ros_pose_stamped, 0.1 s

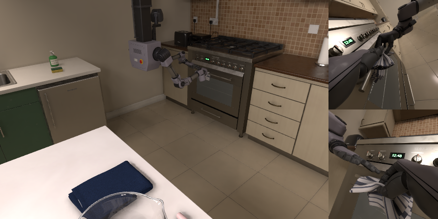R 688 -141 700, 56 64 -53, 62 11 78, 3, tips 18 36 124, 21 55 126, 5 53 124, -12 43 55, -28 40 51. L 676 -18 684, 8 -33 -94, -23 91 -34, 29, tips 56 -104 74, 30 -143 97, 5 -153 102, -20 -144 97, -44 -119 89. Base. Camera -1354 -1771 1551, 59 67 -45, 74 -68 -3
right_pose: {position: {x: 0.6885, y: -0.1409, z: 0.6997}, orientation: {x: 0.465, y: 0.741, z: 0.478, w: 0.077}}
right_gripper: {position: 0.0031}
right_thumb: {thumb_x: 0.0184, thumb_y: 0.0362, thumb_z: 0.1239}
right_index: {index_x: 0.0212, index_y: 0.0555, index_z: 0.1258}
right_middle: {middle_x: 0.0050, middle_y: 0.0531, middle_z: 0.1239}
right_ring: {ring_x: -0.0118, ring_y: 0.0434, ring_z: 0.0555}
right_little: {little_x: -0.0277, little_y: 0.0401, little_z: 0.0505}
left_pose: {position: {x: 0.6756, y: -0.0184, z: 0.6841}, orientation: {x: -0.123, y: 0.978, z: -0.170, w: 0.018}}
left_gripper: {position: 0.0293}
left_thumb: {thumb_x: 0.0558, thumb_y: -0.1039, thumb_z: 0.0745}
left_index: {index_x: 0.0303, index_y: -0.1432, index_z: 0.0970}
left_middle: {middle_x: 0.0050, middle_y: -0.1533, middle_z: 0.1023}
left_ring: {ring_x: -0.0201, ring_y: -0.1442, ring_z: 0.0972}
left_little: {little_x: -0.0437, little_y: -0.1195, little_z: 0.0888}
base: {forward: 0.0000, left: 0.0000, turn_left: 0.000}

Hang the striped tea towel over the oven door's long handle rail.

right_pose: {position: {x: 0.6872, y: -0.1412, z: 0.6963}, orientation: {x: 0.465, y: 0.741, z: 0.478, w: 0.077}}
right_gripper: {position: 0.0000}
right_thumb: {thumb_x: 0.0178, thumb_y: 0.0569, thumb_z: 0.1158}
right_index: {index_x: 0.0202, index_y: 0.0429, index_z: 0.1208}
right_middle: {middle_x: 0.0050, middle_y: 0.0469, middle_z: 0.1207}
right_ring: {ring_x: -0.0116, ring_y: 0.0428, ring_z: 0.0559}
right_little: {little_x: -0.0274, little_y: 0.0397, little_z: 0.0512}
left_pose: {position: {x: 0.6756, y: -0.0205, z: 0.6816}, orientation: {x: -0.123, y: 0.978, z: -0.170, w: 0.019}}
left_gripper: {position: 0.0292}
left_thumb: {thumb_x: 0.0559, thumb_y: -0.1039, thumb_z: 0.0742}
left_index: {index_x: 0.0301, index_y: -0.1428, index_z: 0.0971}
left_middle: {middle_x: 0.0050, middle_y: -0.1530, middle_z: 0.1024}
left_ring: {ring_x: -0.0198, ring_y: -0.1442, ring_z: 0.0979}
left_little: {little_x: -0.0440, little_y: -0.1217, little_z: 0.0857}
base: {forward: 0.0000, left: -0.0002, turn_left: 0.000}
